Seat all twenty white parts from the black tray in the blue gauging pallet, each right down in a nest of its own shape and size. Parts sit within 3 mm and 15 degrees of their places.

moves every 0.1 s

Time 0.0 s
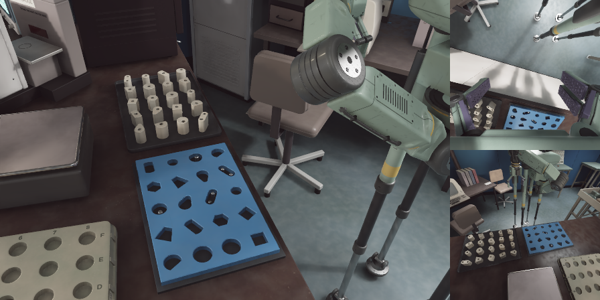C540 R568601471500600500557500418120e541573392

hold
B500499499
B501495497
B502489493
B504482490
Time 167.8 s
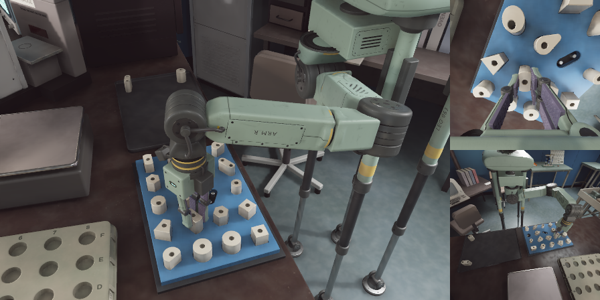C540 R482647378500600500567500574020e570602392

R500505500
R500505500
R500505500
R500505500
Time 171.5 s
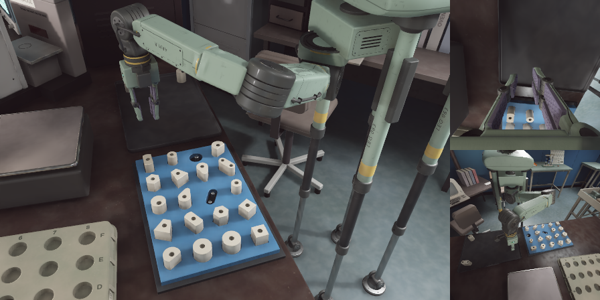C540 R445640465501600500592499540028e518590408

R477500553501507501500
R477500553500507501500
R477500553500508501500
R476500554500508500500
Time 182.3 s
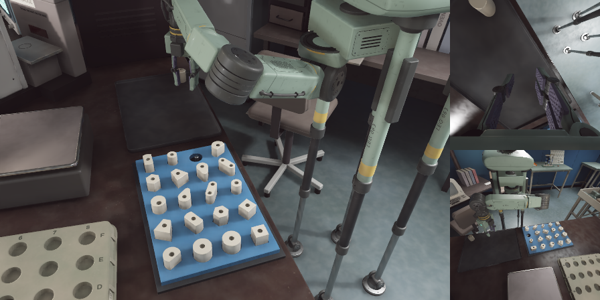C540 R468640506501600500594499467041e501590423

R488499555500502501500
R488500554500502501500e467504546
R488500553501502501500e467513546
R489502548501502500500e474511543
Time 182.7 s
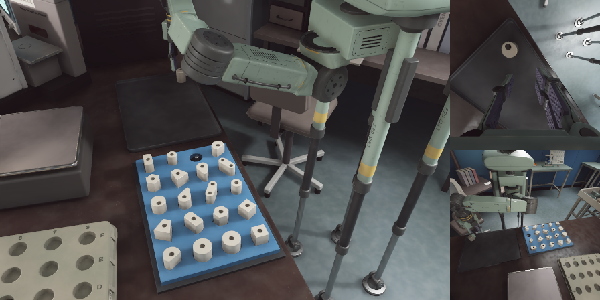C540 R463640529500600500594500465041e487591442

R492505537e483505534
R494508525
R496510513
R499508504
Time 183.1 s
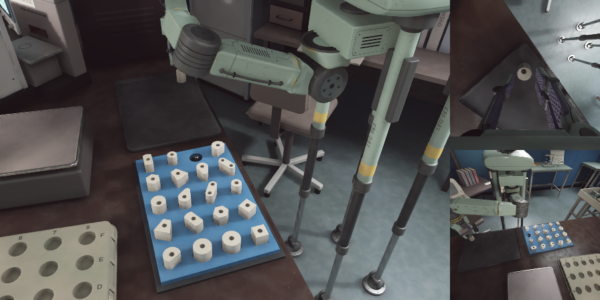C540 R461642541501600500593499464041e482592453

R500505500
hold
hold
hold
R500507500
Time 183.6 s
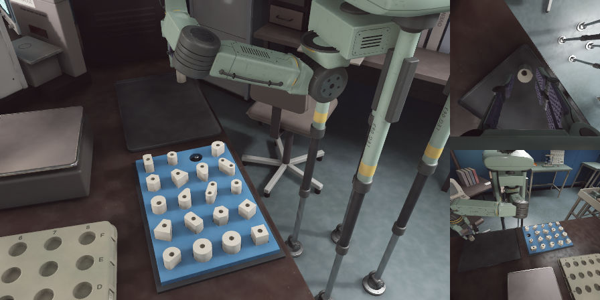C540 R461644541500600500593500464041e482593453

R500514500
R500517500
R500514500500500500483
R500510500
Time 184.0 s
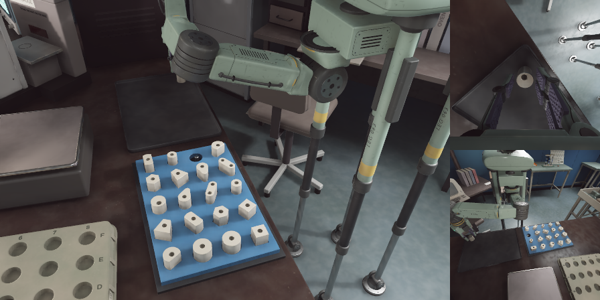C540 R461649541500600500593500463040e481596453

R500505500
R500502500
hold
hold
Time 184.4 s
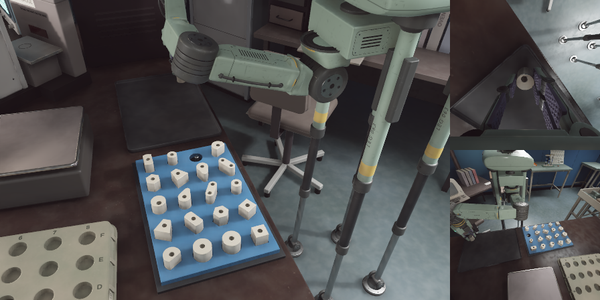C540 R461651541500600500593500463030e481596453

R500489500500500500492
R500476499
R501465494
R503465486
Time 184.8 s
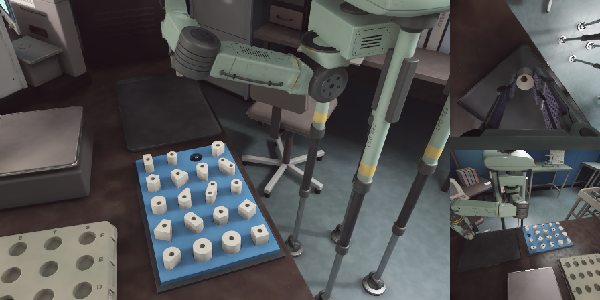C540 R461642540500600500593500463030e482592452

R505477473500501500500
R507491461
R508498451500502500500
R509500446
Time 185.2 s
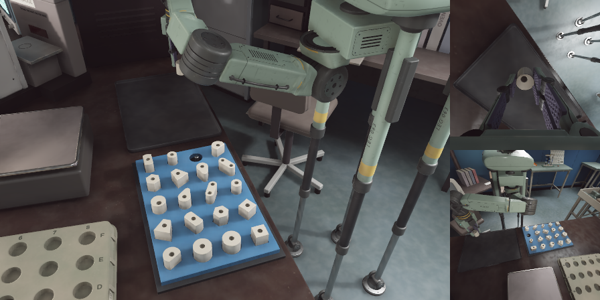C540 R464636525499600501592501462030e489591439

R510500446499502499500
R510501444499502499500
R510500444
R510500445499502500500
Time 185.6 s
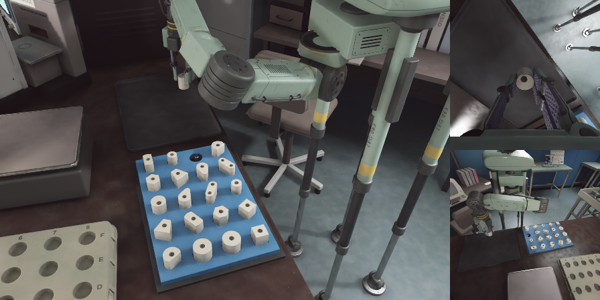C540 R467636503499600501591501460030e501595420

R510500444e541505462
R510501445500502499500e546499466
R510500445500502499500e546502469
R510500445e548501473
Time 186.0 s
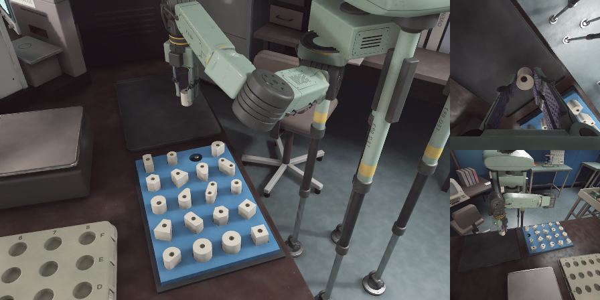C540 R471636480500600501590501457030e519597405

R510500445499502500500e550498477
R509500446e548500481
R510500444499502500500e551496485
R510500444e548499488
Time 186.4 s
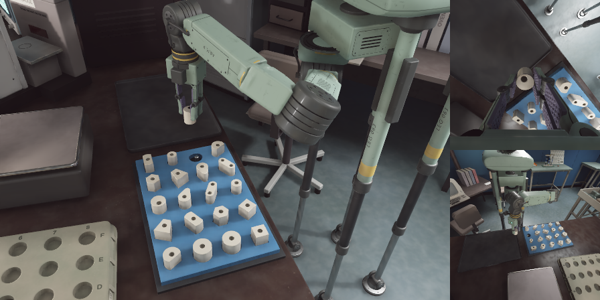C540 R475637457500600501589501455030e539597396

R509500447499502500500e545496492
R508501452e539494496
R507505462e529498497
R505510473500501500500e518508496
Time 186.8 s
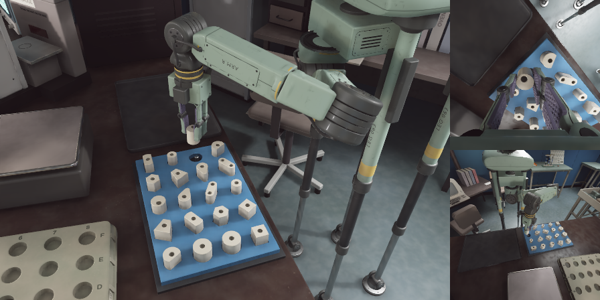C540 R479637437500600500588500453030e556596394

R502516486e508510497
R500517495e504509497
R500514500
R500510500
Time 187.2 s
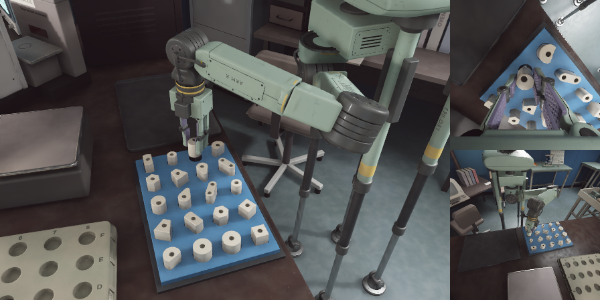C540 R479644434500600500588500452030e558600392

hold
hold
hold
R500501501
R501502501500499500500
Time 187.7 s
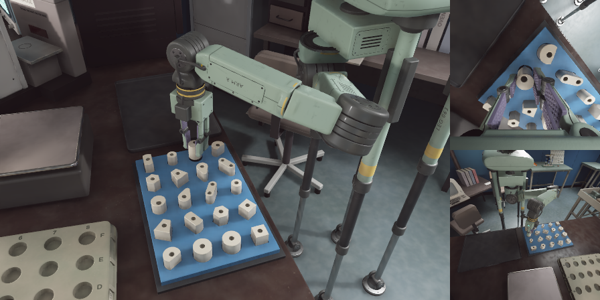C540 R479645434500600500588500452030e558601392

R501504500
R500505500
R500505500
R500505500
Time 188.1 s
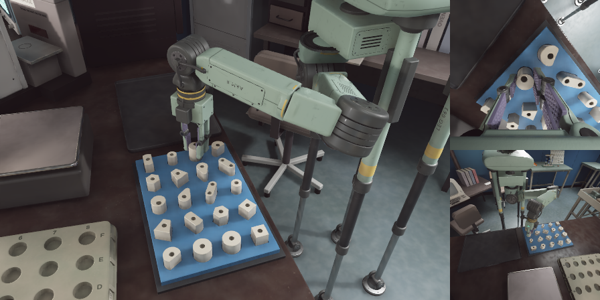C540 R479647434500600500588500453030e558601392

R500505500
R500505500
R500505500
R500505500
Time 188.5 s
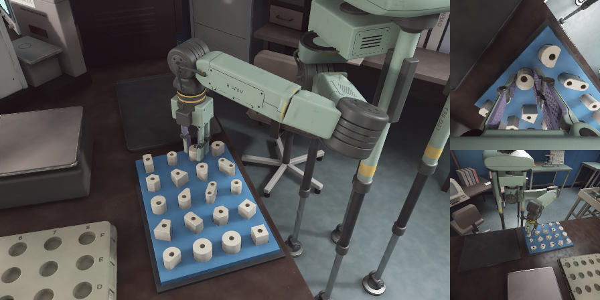C540 R479649434500600500588500453030e558602392

R500504500
hold
hold
R500501500500500500510
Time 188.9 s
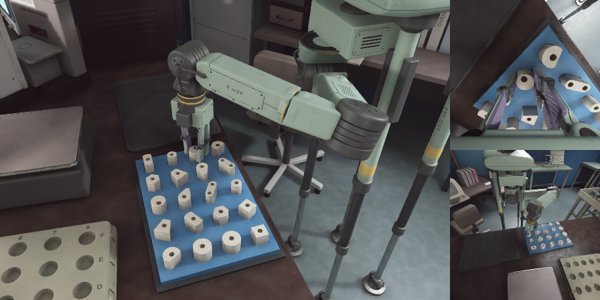C540 R479650434500600500588500453030e558603391

R500501500500500500509
hold
hold
R500496500
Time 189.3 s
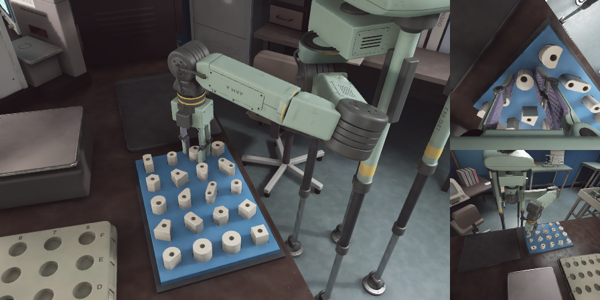C540 R479650434500600500588500453039e558603391

R500488500
R501475500
R502460501
R505449503500500500540
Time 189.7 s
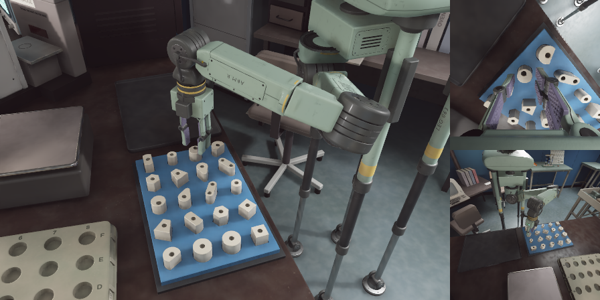C540 R480640434500600500588500453039e558598393

R511445506500500500540
R517450509500500500539
R523461512
R525476513500500499500
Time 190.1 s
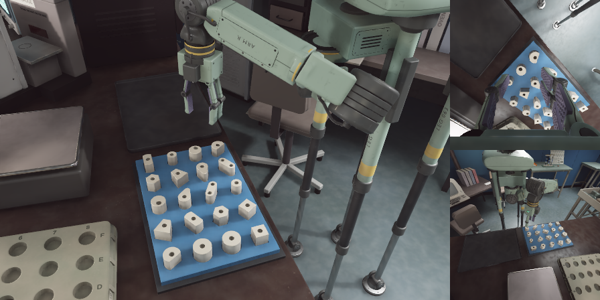C540 R486620437499600500588501453064e561589396

R524489513e515492504
R519497511
R513500508
R507501504
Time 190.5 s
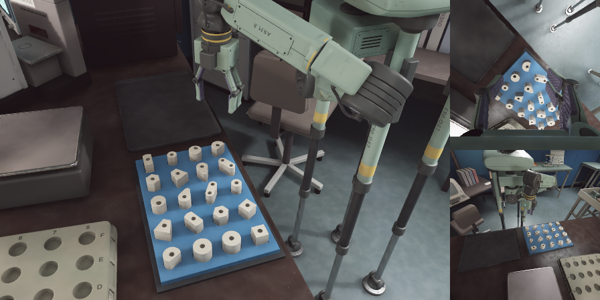C540 R494617442500600500588500453080e567587397

hold
hold
R500500500
hold
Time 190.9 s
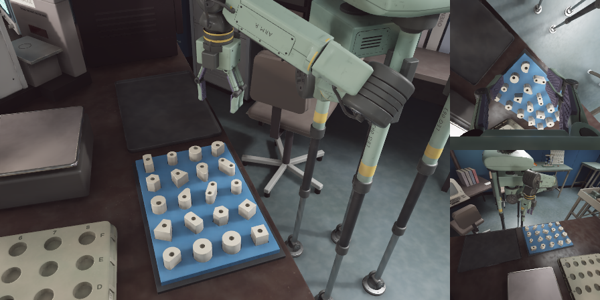C540 R495618442500600500588500453080e567588397

hold
hold
hold
hold
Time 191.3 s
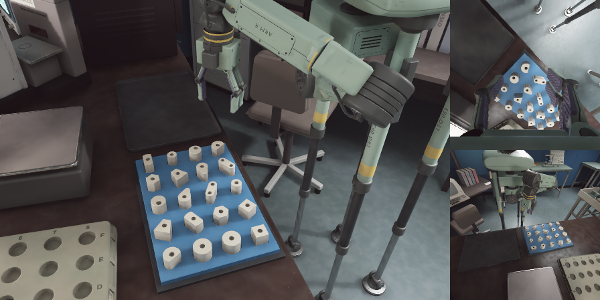C540 R495618442500600500588500453080e567588397

done
